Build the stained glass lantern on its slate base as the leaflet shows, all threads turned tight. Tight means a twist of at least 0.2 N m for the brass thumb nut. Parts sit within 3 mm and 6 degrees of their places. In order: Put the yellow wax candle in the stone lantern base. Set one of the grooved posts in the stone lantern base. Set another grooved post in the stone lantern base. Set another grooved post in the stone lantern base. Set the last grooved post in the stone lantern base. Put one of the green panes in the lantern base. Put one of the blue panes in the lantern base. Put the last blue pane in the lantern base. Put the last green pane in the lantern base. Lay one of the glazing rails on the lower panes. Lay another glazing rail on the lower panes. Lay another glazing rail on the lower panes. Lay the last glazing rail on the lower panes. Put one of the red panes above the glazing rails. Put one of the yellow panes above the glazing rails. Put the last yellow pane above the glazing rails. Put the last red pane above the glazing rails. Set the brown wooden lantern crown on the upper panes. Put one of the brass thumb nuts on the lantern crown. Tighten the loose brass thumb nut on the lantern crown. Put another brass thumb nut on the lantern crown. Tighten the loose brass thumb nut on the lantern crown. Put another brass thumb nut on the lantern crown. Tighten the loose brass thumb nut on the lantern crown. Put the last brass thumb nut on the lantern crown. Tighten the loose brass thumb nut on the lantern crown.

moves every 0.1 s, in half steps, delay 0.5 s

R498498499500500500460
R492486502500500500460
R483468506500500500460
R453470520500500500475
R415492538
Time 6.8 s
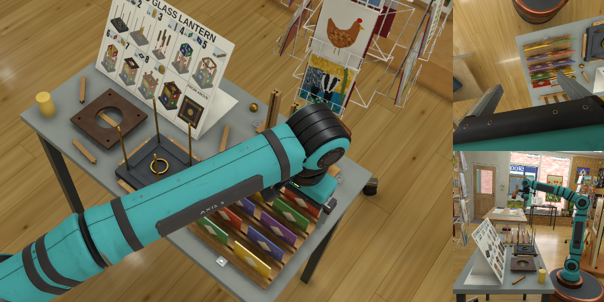C555 R542713367500600500422500563110

R382516554
R369528560
R367534562
R367536562
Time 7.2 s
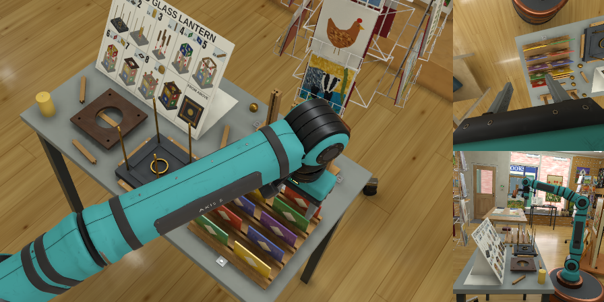C555 R539709368500600500422500563056

R365536563
R367536562
R368536564
R368536566
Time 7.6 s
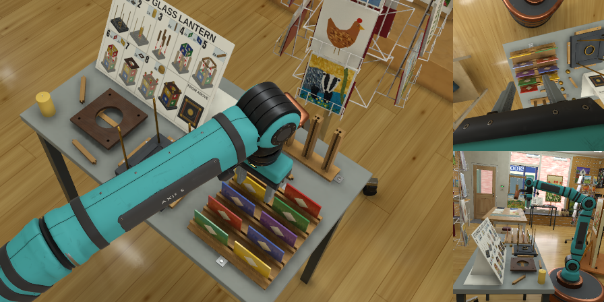C555 R517714379500600499422501563056

R369536570
R372536573
R375538577
R375536579
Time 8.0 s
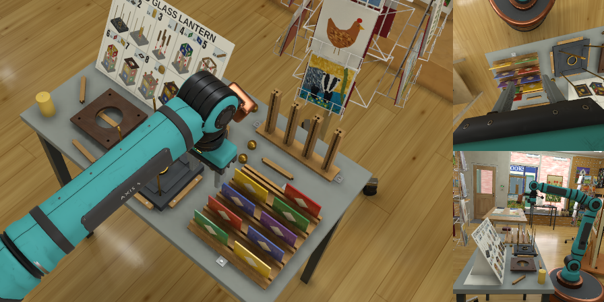C555 R493721390500600499422501563056

R378536582
R379536584
R382536587
R383536591
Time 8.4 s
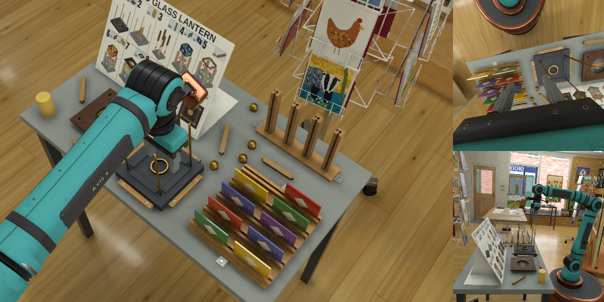C555 R470728404501600499422501563056

R386534595
R388536596
R390534597
R393534601
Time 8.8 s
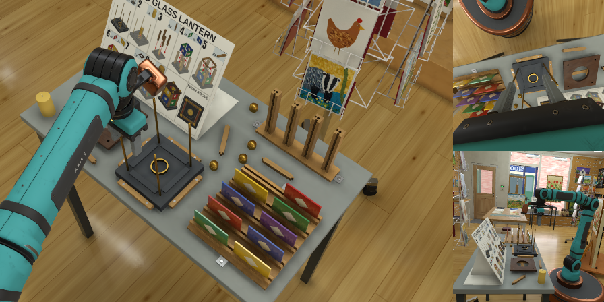C555 R448734419501600499422501563056

R394534603
R394534605
R394534603
R396534604
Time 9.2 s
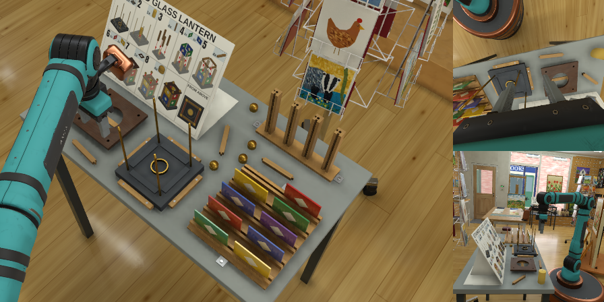C555 R428741436501600499422501563056

R396534604
R396534604
R404548596
R416570583
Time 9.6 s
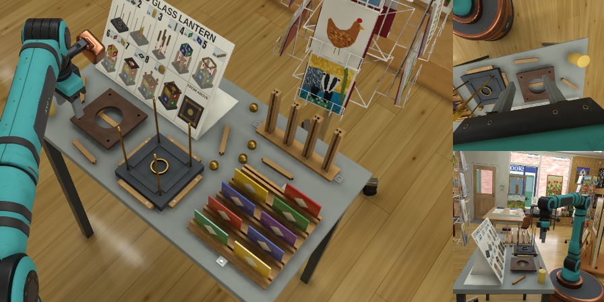C555 R409747455501600499422501563056

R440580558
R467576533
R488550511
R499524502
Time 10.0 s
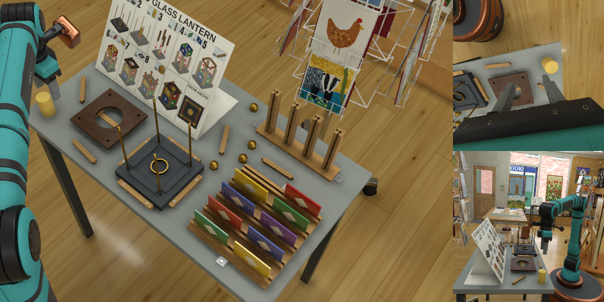C555 R390754474500600499422501563056

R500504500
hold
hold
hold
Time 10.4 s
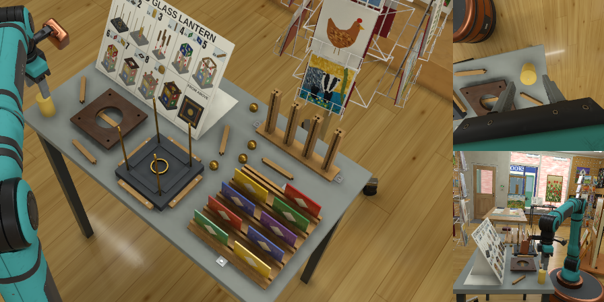C555 R382768482500600499422501563056

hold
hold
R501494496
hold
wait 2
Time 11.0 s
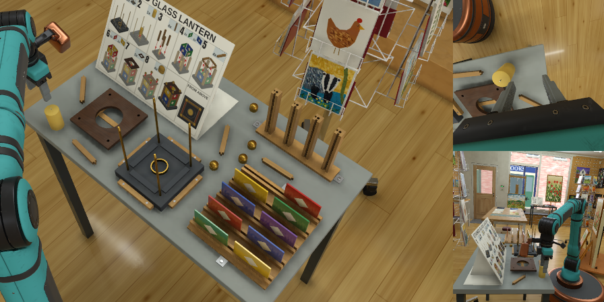C555 R382769483500600500422500563056

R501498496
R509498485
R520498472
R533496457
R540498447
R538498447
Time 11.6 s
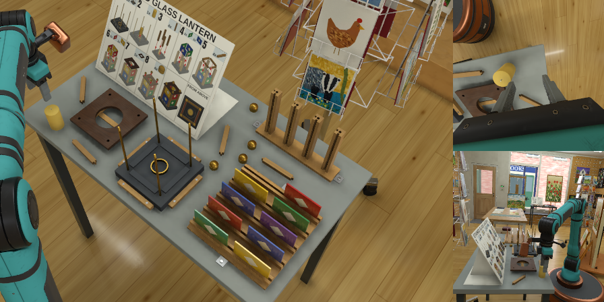C555 R382769482500600500422500563056

R533498457
R518498475500502498500
hold
hold
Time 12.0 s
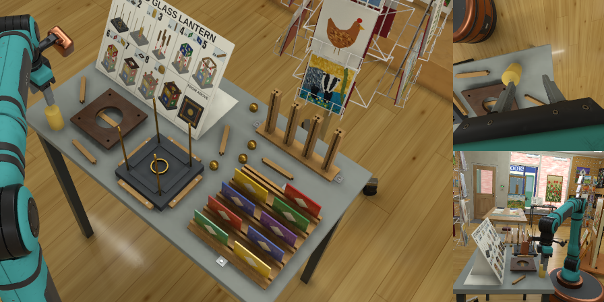C555 R387769476500600500422500563056

hold
hold
R501520498
R501540498
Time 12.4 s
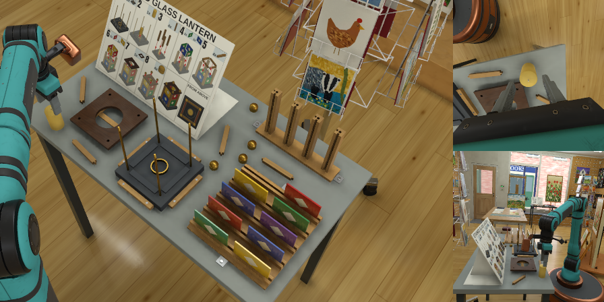C555 R391769471500600500423500563056

R502550500
R501540498
R501524498
hold
hold
